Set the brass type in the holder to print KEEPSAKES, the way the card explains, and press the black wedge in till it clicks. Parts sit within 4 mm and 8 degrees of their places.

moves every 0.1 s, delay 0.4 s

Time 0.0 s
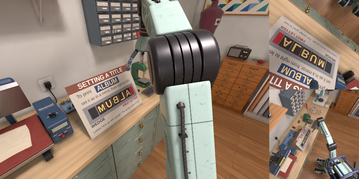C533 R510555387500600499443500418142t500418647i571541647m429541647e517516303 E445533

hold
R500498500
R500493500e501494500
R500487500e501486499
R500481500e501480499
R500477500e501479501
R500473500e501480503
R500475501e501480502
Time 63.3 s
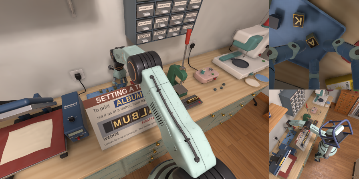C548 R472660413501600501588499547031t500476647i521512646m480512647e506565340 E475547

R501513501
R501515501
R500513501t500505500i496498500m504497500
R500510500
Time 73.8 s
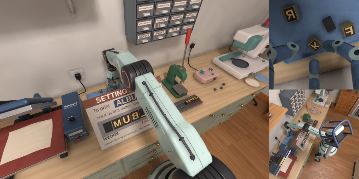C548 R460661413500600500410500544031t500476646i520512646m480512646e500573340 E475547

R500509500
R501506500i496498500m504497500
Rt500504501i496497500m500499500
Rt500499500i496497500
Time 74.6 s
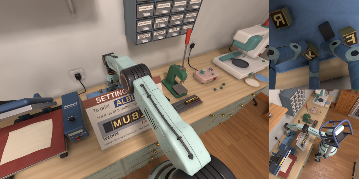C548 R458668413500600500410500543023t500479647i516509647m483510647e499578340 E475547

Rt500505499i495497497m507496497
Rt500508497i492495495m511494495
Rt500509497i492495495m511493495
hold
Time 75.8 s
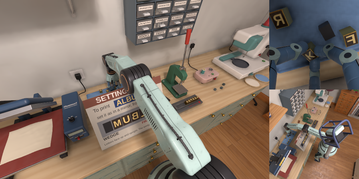C548 R458668413500600500410500543014t500480646i507504645m486509646e499577340 E475547

R531466489505510502500t500507497i496496497m507493496
R543465486507514503500t500508496i495496496m509492495
R551466484508516504500
R555466484506517505500t500509496i495496497
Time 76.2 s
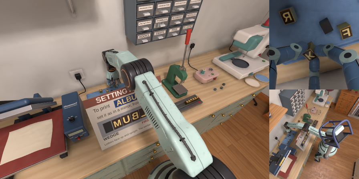C548 R461658412499600503411498546015t500480646i507505645m485509646e502563337 E475547

R557468487502517505500
R559471492496514504500
R560474496491510503500
R561477499487505502500
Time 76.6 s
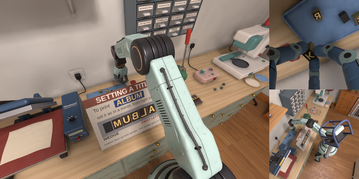C548 R480643406495599514423487563014t500480646i507504644m485509646e516536326 E475547

R563481500484501502500
R564488497484499502500
R564494492486498502500
R562502485490498501500
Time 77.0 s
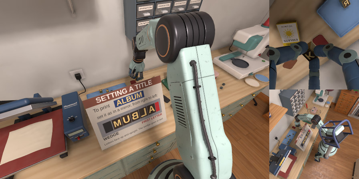C548 R506630403491599509437487577014t500480646i507504645m485509646e529528322 E475547

R560510478495497500500
R555519470500496498500
R549525465504495495500i496496497m508491495
R544531464506494493500
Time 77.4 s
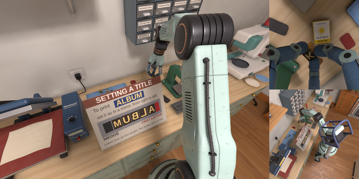C548 R530625401488599491437500578014t500480646i507504645m485509646e539531325 E475547

R541534466507494492500
R541537471506495493500
R539537477505497494500
R533535484503498495500
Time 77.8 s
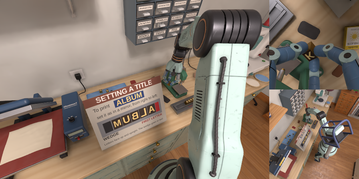C548 R556634387492599490432502573014t500480646i507504645m485509646e549525319 E475547

R523530491502499496500
R514523496
R506515498
hold
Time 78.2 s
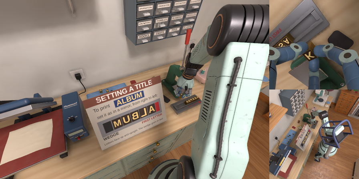C548 R574650375501600499428501569014t500480646i507504644m485509646e556526319 E475547

R500501500
Ri497497498
hold
R500501500500499500500
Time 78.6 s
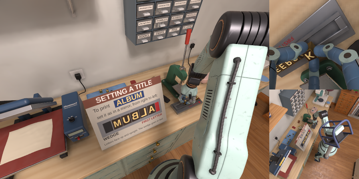C548 R579659373503600500427502569014t500480646i507504644m485509646e558528322 E475547

R500503499501496499500
R500505499502495498500
R500505500502496498500
R500506500
R501506500
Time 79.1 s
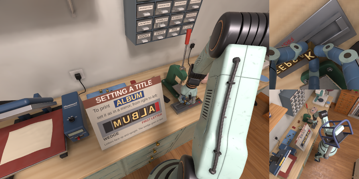C548 R579659374504600500427503568014t500480646i507504645m485509646e558529322 E475547

R502505500
R502503501
R501502501
hold
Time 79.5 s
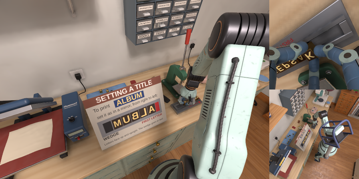C548 R579662373506600502423503564014t500480646i507504645m485509646e558530323 E475547

hold
hold
R500500500t500505498i499498499m504495497
R500501500t500501500i499500500m501500500
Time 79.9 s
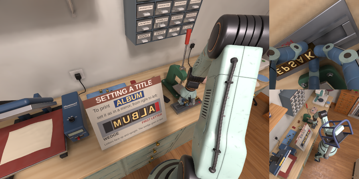C548 R580664374506600502423503564014t500480646i507504645m485509646e559530324 E475547

Rt500498500i502501500m498501500
Rt500496500i504502500m496502500
Rt500496500i504502500
Rt500497500
R500499500t500501500i508505501
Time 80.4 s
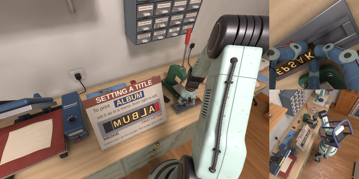C548 R580664374506600503424503564016t500479646i507505645m484510646e559530324 E475547

R500493500t500501500i509505501m499501500
R499486500i508504501
R491477502499498501500
R480470505498496501500i502501501
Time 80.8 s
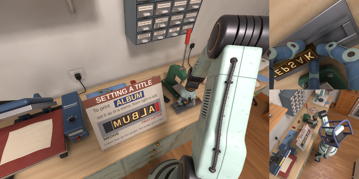C548 R580664374506600502424503564024t500475646i511506645m481511646e559531324 E475547

R469465513496495503500
R461462523494496505500
R458462533491497506500
R459465538490499507500
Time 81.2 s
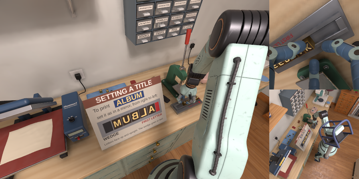C548 R576654375505600502422503562030t500477646i520511646m480512646e555526319 E475547

R457467540490500507500
R455469537491500507500
R448474527496496505500
R441480515502492504500
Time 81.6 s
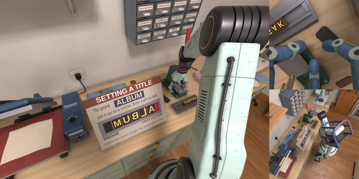C548 R558638387497599490419504558031t500477646i520511647m480512646e549527322 E475547

R436485503507489502500
R434490495510488500500
R433495491510488498500
R434499490508488498500
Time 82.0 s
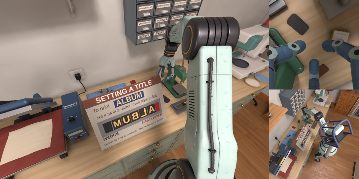C548 R536626398492598484415501553031t500477646i520511647m480512646e540532327 E475547

R434504491505489498500
R434508492504490497500
R436514493502490498500
R437519492501488499500
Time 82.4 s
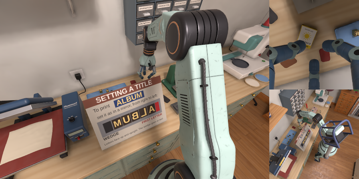C548 R507624396496600496407498537031t500477646i520511647m480512646e528527320 E475547

R439525491500487499500
R441527491499486500500
R442530490499486501500
R444532490500486501500
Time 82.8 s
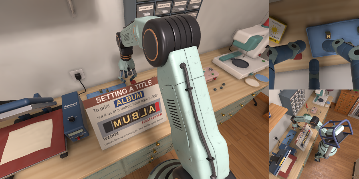C548 R482628393500600499403500523031t500477646i520511647m480512646e517530320 E475547

R446535490501486501500
R451536490502487501500
R462533492502490502500
R473529494501493502500
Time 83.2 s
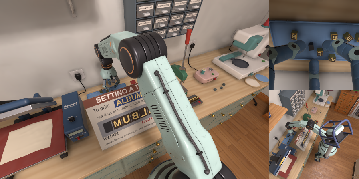C548 R453642388501600498400501499031t500477646i520511647m480512646e499545324 E475547

R485522497500495501500
R494515499
R498507500
hold
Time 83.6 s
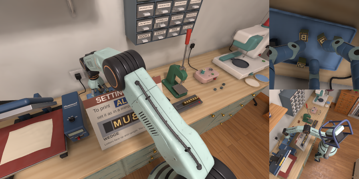C548 R437655384500600500401500485031t500477646i520511647m480512646e490555324 E475547

R500500500
hold
R500501500
R497506497
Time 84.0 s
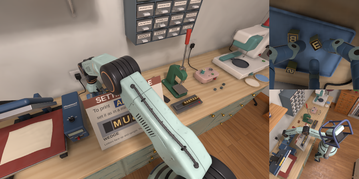C548 R434661384500600500402500482031t500477646i520511647m480512646e487560325 E475547

R495512494
R496515495
R499514499t500504500i496498500m504498500
R501510500
R501506500t500504500i495498500
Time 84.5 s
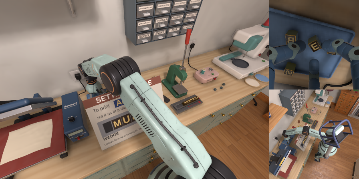C548 R433664382500600500402500482031t500477646i520511647m480512646e486562325 E475547

R500502500t500505500i495498500m504498500
Rt500499500i496497500m499500500
Ri496497500
Ri495497500
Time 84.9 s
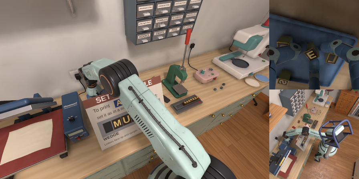C548 R433668382500600500402500482024t500480646i517510647m483511646e485564326 E475547

Ri495497500
Rt500504499i497498498m504497499
Rt500507498i494497496m508495497
Ri495497496
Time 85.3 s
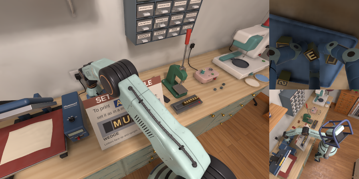C548 R433668382500600500402500482021t500479647i512507647m482511647e485564326 E475547

hold
Rt500505498m507495497
R500499500i495497497m507495496
R500493500t500506497
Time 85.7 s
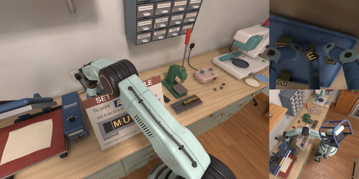C548 R433668382500600500402500482016t500481646i509505645m484510646e485564326 E475547

R501485500m507495496
R505476501500501500500
R511470502500502500500i494497497
R525464506499505500500t500507497i494497496m508494496
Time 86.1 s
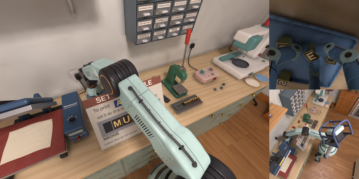C548 R433667382500600500402500482015t500481646i509505645m484510646e485563325 E475547

R538461509499509500500t500508497i493497496m509493495
R548461511499511500500
R555462511498512499500
R558465511498513499500
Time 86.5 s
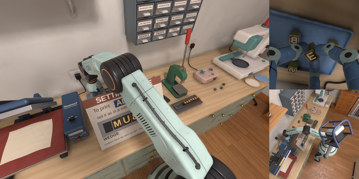C548 R439654383500600500401500486015t500481646i509505645m484510646e490554324 E475547

R558467512499514499500
R560470511499514500500
R563473510499513501500
R565478509499512501500
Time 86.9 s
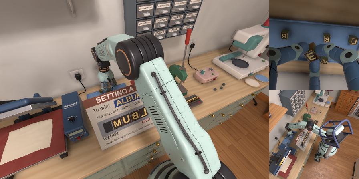C548 R458640387500600498400500501015t500482646i508505645m484510646e500542323 E475547

R566483509499513502500
R566490510498513503500
R567494511496513503500
R568499511493514503500
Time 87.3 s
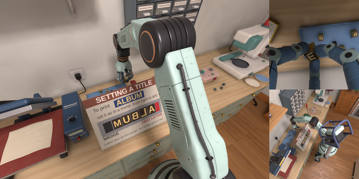C548 R485627392497600497402498521015t500482646i508505645m484510646e515531320 E475547

R567503509492514503500
R567509504492513501500
R565514497494512500500
R561520486498509498500
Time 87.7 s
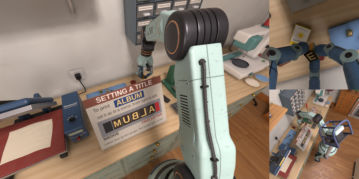C548 R514623397492599494409495541015t500482646i508505645m484510646e530527320 E475547

R555526476502505495500
R549530467505502494500
R543533463506500493500i494497497m510493495
R539536462507499492500
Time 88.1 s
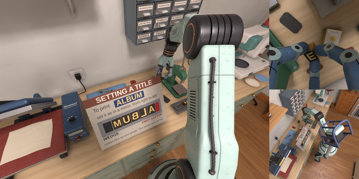C548 R545629395488598486419498559015t500482646i508505645m484510646e546530325 E475547

R534538465507498492500
R527536472506499493500
R519531481504500495500
R511523489502500497500
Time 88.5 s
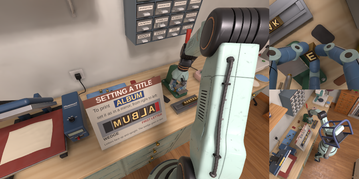C548 R566644381496600495420500560015t500482646i509505645m485510646e552525319 E475547

R505515495
R502507498501500499500
hold
hold
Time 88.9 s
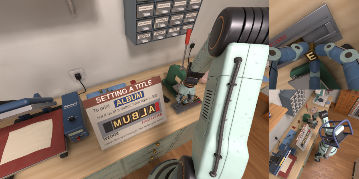C548 R575658372503600502419502559015t500482646i509505645m485510646e556526320 E475547

hold
R500502501499500500500
R501505501498501499500
R501506500t501508496i495498497m509492494
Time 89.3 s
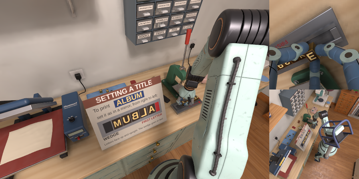C548 R576660371504600502419502559015t500482646i509505645m485510646e556527320 E475547

R501506500
R501506500
R502505501
R502503501
